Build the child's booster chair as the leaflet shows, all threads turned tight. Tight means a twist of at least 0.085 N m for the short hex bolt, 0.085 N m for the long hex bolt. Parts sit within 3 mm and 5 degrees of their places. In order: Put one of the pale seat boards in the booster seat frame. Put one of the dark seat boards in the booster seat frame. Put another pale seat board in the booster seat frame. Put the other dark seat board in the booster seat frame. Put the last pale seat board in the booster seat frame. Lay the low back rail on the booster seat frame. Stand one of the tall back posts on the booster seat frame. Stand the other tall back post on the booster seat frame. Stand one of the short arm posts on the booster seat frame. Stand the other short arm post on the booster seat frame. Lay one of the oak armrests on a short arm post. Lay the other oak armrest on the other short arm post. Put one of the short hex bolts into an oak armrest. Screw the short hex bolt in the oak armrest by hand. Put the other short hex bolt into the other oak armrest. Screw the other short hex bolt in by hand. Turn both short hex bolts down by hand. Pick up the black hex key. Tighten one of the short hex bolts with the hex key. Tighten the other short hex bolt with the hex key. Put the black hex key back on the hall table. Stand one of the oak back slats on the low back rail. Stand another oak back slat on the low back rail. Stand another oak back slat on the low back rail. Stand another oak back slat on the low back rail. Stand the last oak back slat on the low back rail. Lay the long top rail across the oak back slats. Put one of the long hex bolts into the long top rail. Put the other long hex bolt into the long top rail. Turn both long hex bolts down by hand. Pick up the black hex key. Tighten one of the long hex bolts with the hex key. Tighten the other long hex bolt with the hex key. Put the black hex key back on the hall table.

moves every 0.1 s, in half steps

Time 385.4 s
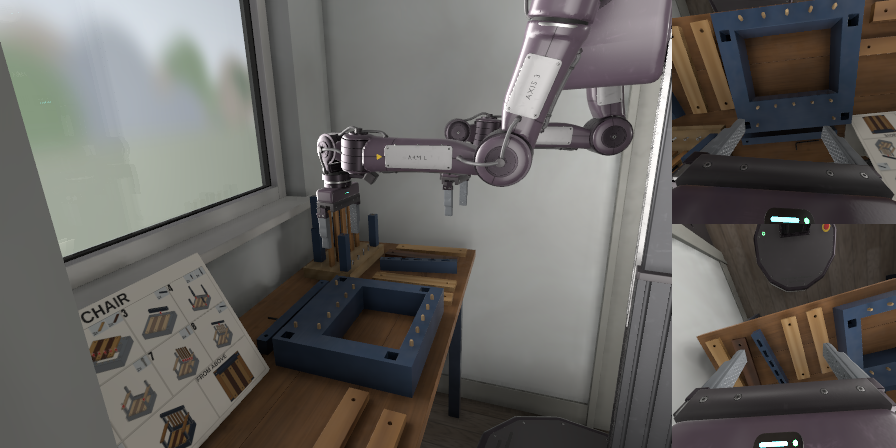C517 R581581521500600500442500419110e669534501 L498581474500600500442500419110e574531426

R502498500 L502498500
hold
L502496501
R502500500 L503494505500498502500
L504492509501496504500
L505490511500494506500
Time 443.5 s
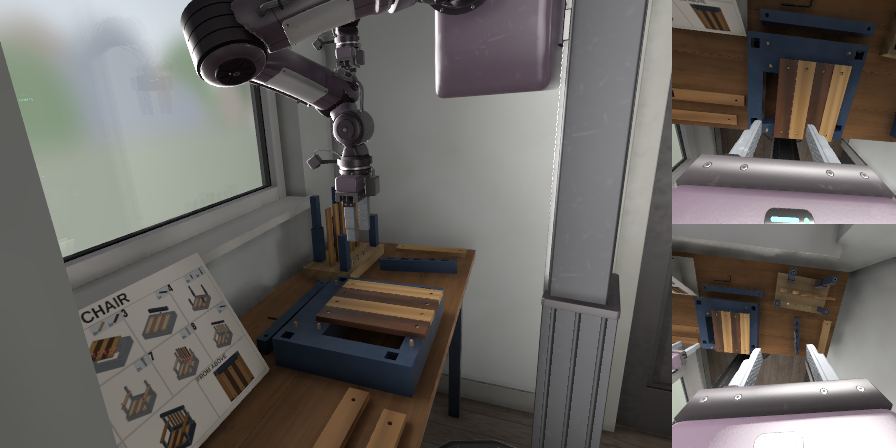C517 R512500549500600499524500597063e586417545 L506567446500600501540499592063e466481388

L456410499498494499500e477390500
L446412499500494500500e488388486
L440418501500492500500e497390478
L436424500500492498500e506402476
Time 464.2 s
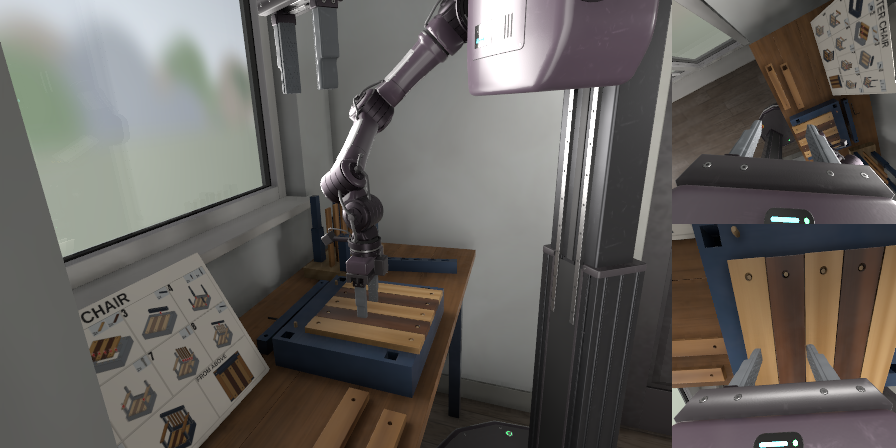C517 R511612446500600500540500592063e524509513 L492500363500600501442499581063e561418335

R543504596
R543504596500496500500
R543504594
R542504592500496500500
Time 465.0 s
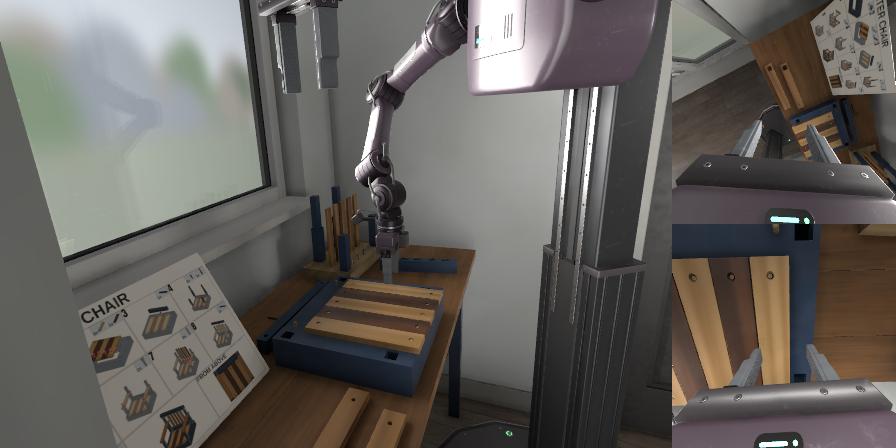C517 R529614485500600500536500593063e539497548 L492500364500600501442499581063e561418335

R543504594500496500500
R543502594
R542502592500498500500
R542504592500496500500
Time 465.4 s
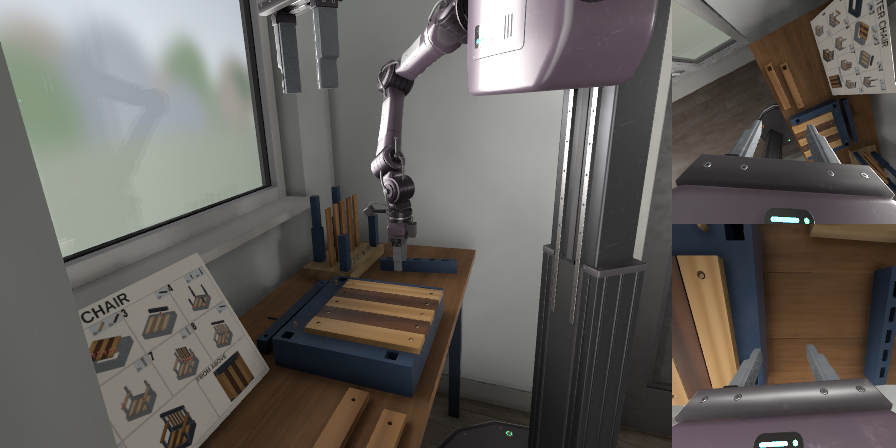C517 R539615509500600500533500594063e548487559 L492500364500600501442500581063e561418335

R542504592500496500500
R542502592500496500500
R544502592
R544504592500498500500
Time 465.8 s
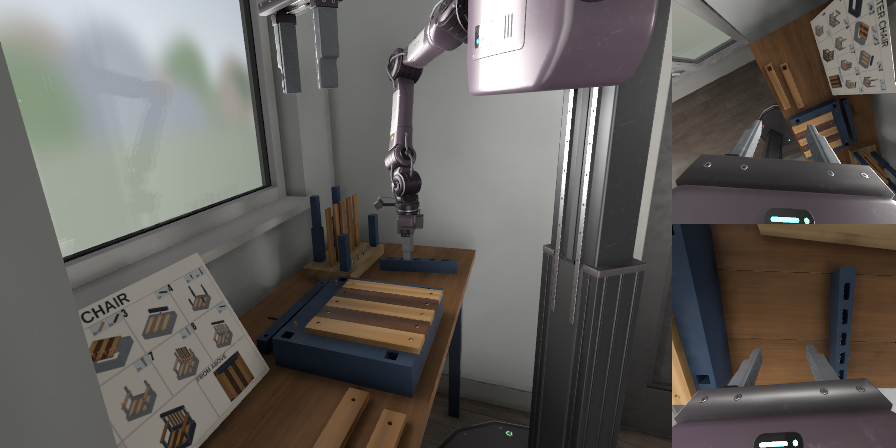C517 R549616530500600500531500595063e556479566 L492500364500600501442500581063e561418335

R542504592500496500500
R540506591
R537514581500498500500
R531526564500498500500
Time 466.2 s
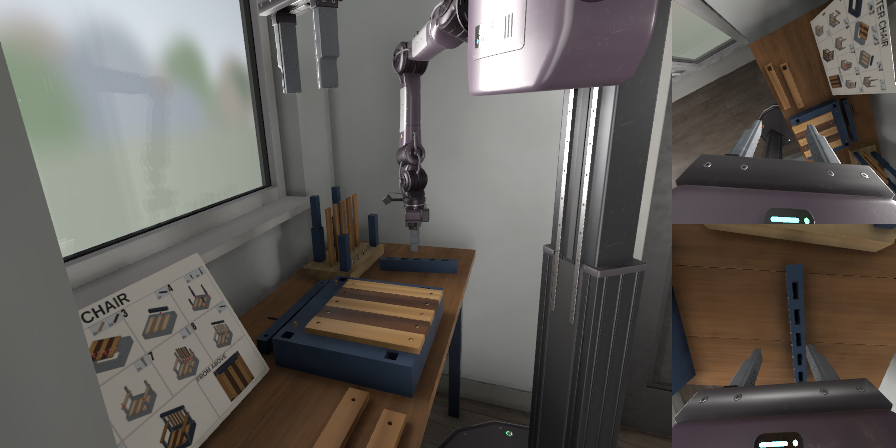C517 R557618550501600500529500596063e560475568 L492500364500600500442500581063e561418335

R519534534e489528490
R508534508e484532487
R500518498
hold
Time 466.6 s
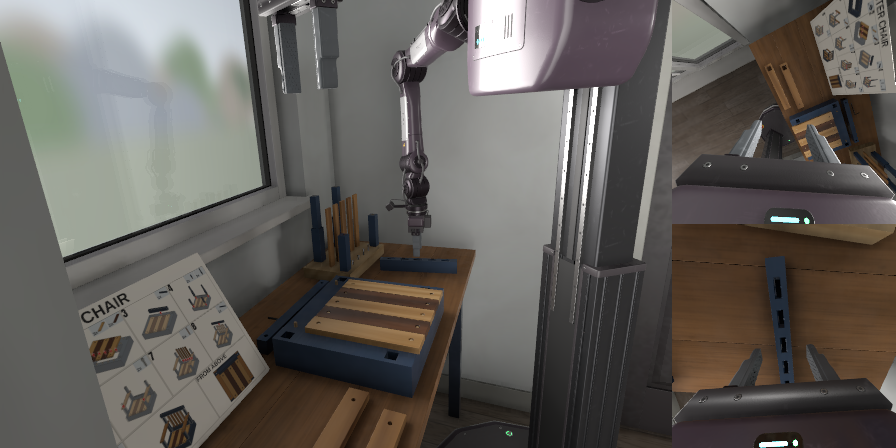C517 R560624554501600500528500596063e558480566 L492500364500600500442500581063e561418335

hold
hold
hold
hold
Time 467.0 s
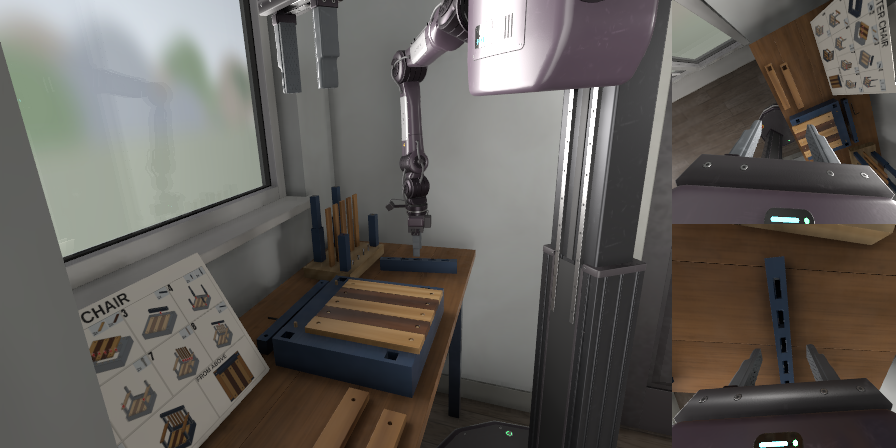C517 R560624554501600500528500596063e558480566 L492500364500600500442500581063e561418335

hold
hold
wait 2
R502500500500500500477
R502504500
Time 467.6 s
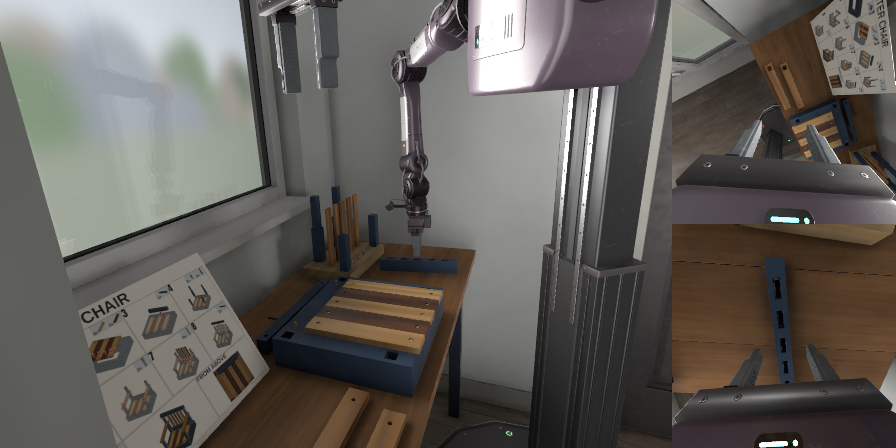C517 R560625554501600500528500596063e558480566 L492500364500600500442500581063e561418335

R503510497500498502500
R503512497
R503514497
R501514498
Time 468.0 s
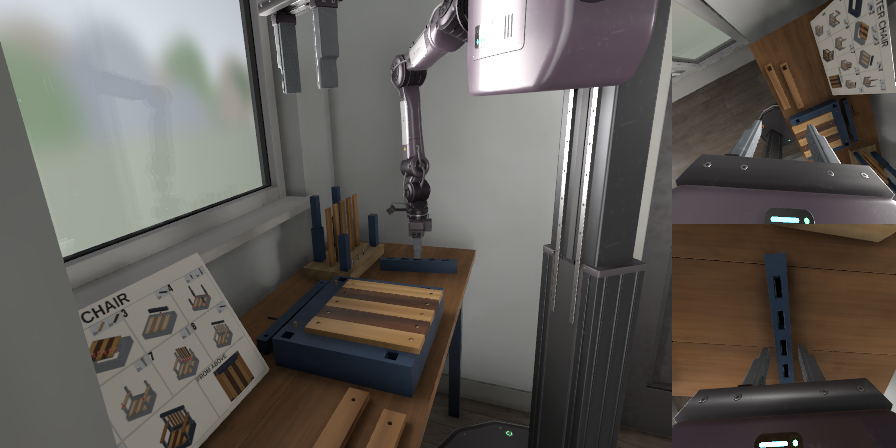C517 R560628554500600500527500596040e558483565 L492500364500600500442500581063e561418335

R501516498
R501522498
R501528498
R502528500
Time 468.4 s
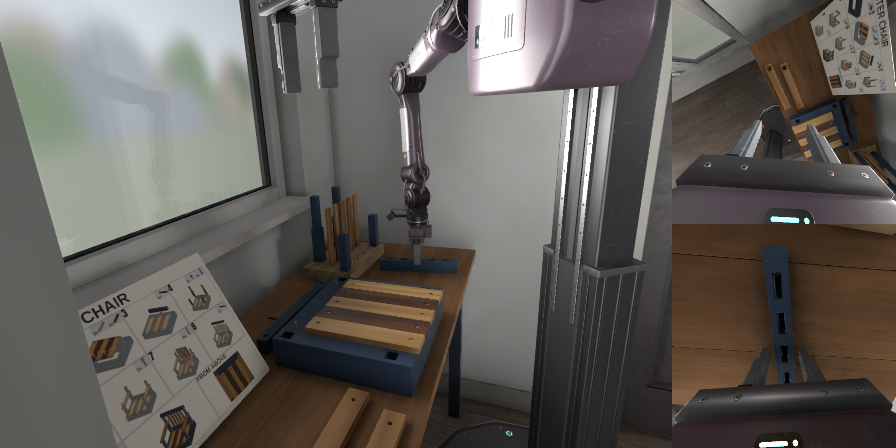C517 R560633554500600500527500596040e557488563 L492500364500600500442500581063e561418335

R502524500
R501514498
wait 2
R504498499500500500460
hold
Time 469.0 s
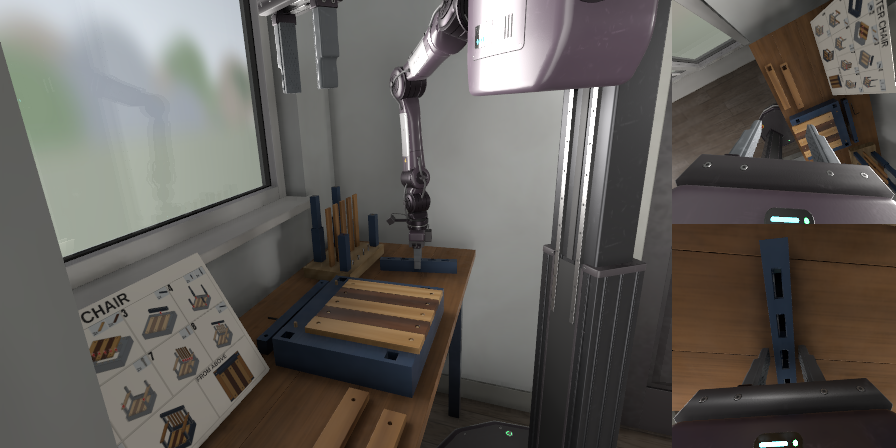C517 R560636554500600500527500596040e556491561 L492500364500600500442500581063e561418335

R502498500
hold
hold
hold
R502496500
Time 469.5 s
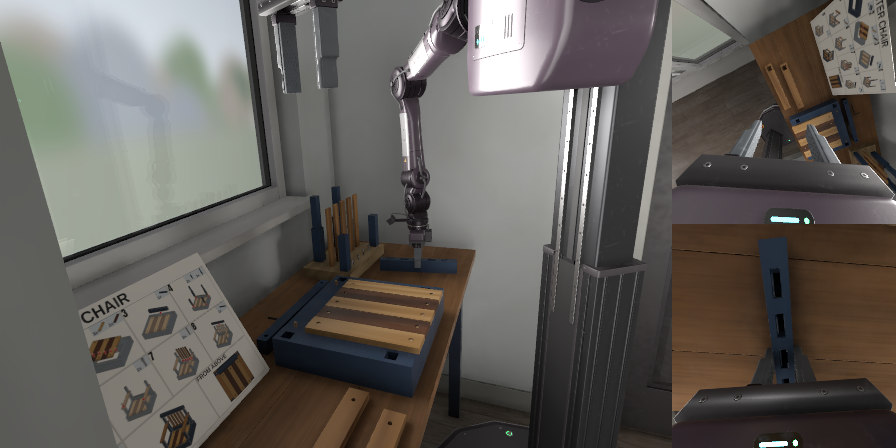C517 R560636554500600500527500596026e557491561 L492500364500600500442500581063e561418335

R502482500
R502464500
R500448498
R498434492500504500500
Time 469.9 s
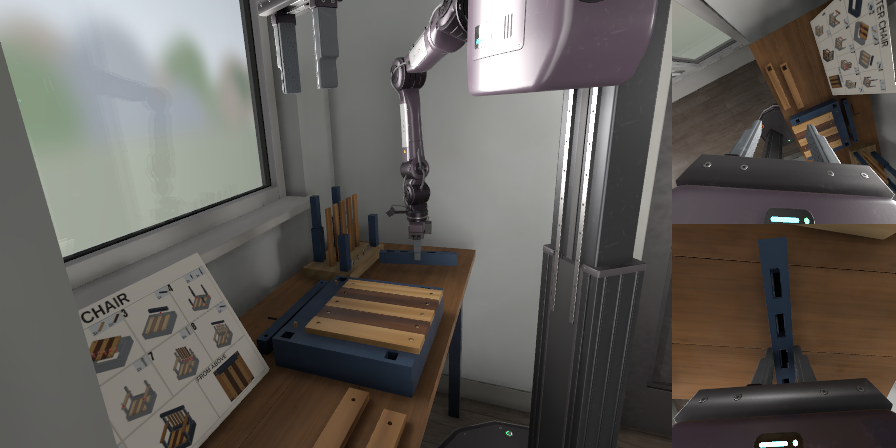C517 R559627554500600500528500596026e558485564 L492500364500600500442500581063e561418335

R489422480500510500500
R479418466500518500500
R466430449500526500500
R457450437500532500500
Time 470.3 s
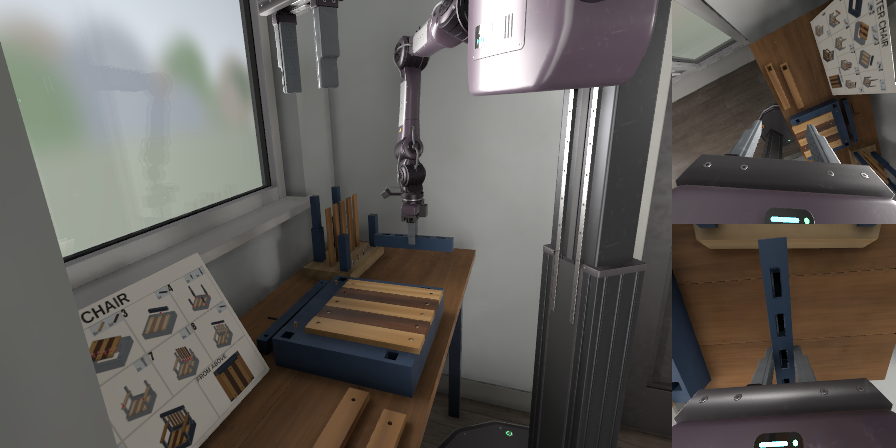C517 R553611545500600500543500590026e561471569 L492500364500600500442500581063e561418335

R454472431500536500500 L501500498
R454486433500536500500
R454494433500536500500
R454496433500536500500
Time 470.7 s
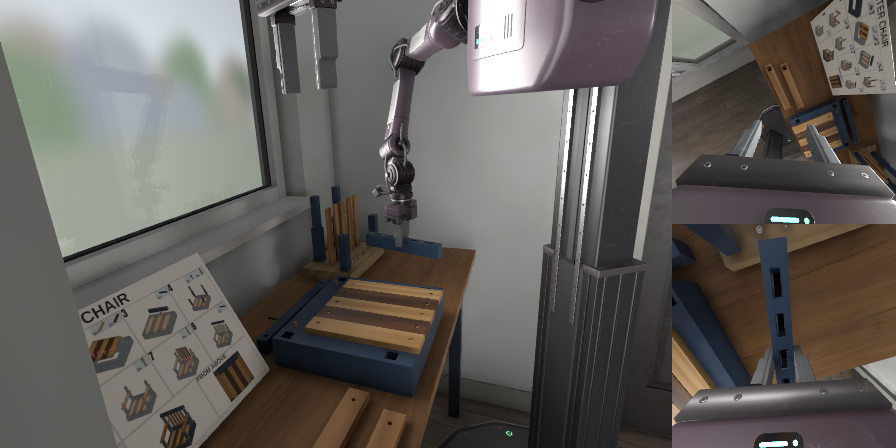C517 R544609532500600500564500577026e558473568 L492500364500600500442500581063e561418335

R454496433500536500500
R452494434500534500500e464532478
R450494434500534500500e459530475
R449496437500536502500
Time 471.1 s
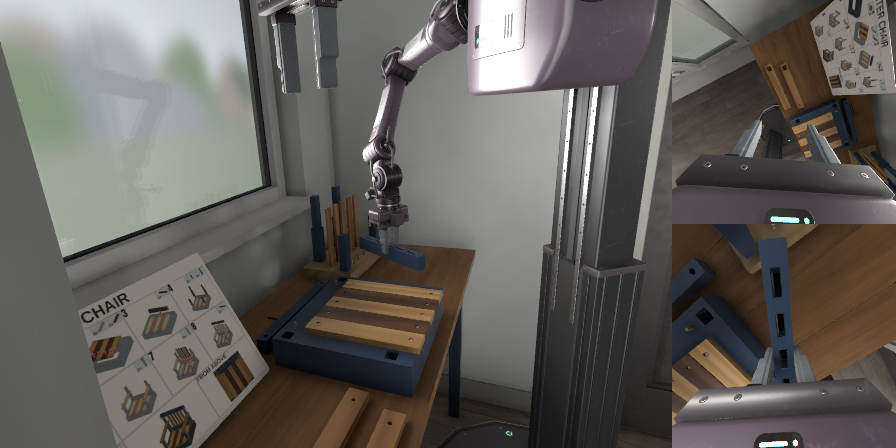C517 R531608516500600500584500554026e551480563 L492500364500600500442500581063e561418335

R447496439500536500500
R446494442500536500500
R446494443500536500500
R443496444500536500500
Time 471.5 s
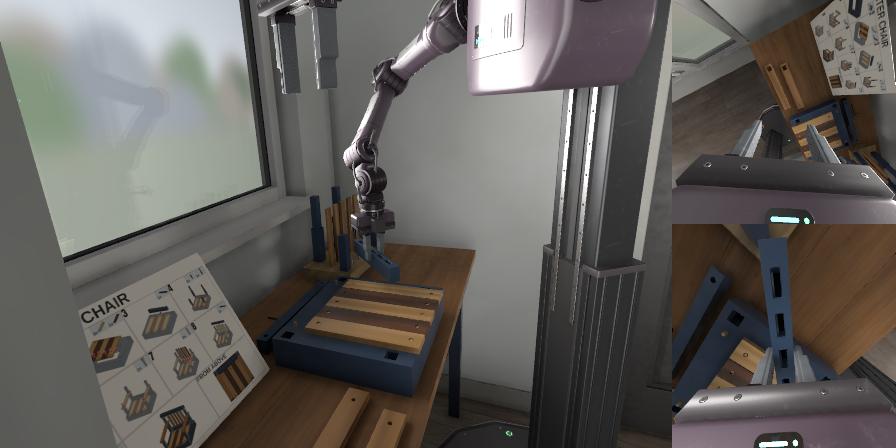C517 R518608503500600500596500529026e543487557 L492500364500600500442500581063e561418335

R441496445500536500500
R441494447500536500500
R438494450500536502500
R436494450500536502500
